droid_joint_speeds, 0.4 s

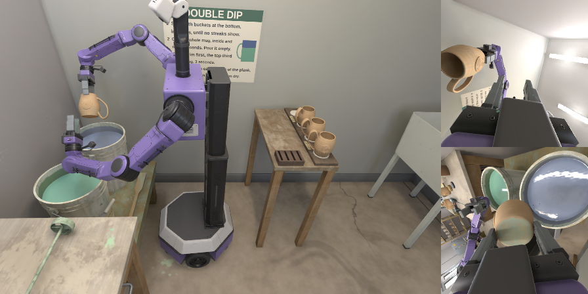R joints 134 34 17 76 28 -83 9, 570 -252 1019, -5 64 -76, 5 -76 -65, 79. L joints 47 20 114 59 41 -87 -12, 572 -2 1008, 6 -73 68, -3 68 73, 44. Torso joints 734. Base. Camera 39 1076 1629, -13 -79 -60, -99 13 5

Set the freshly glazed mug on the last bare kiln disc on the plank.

[-0.29, 0.29, 0.29, -0.16, 0.46, -0.36, -0.02, 0.26, 0.08, -0.06, -0.15, 0.20, -0.17, 0.48, -0.32, 0.53, 0.000, 0.000, 0.000, 0.000]
